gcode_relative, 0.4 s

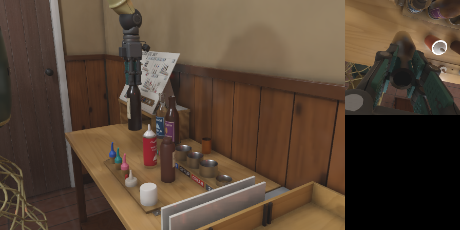R 650 -168 321, -1 0 -100, 8 -100 0, 24. Camera 364 -1266 481, 37 89 -26, 92 -39 -1

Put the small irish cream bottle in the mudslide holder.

G91 G1 X36.4 Y-67.5 Z55.6 A-0.2 B0.0 C14.2 S0.0
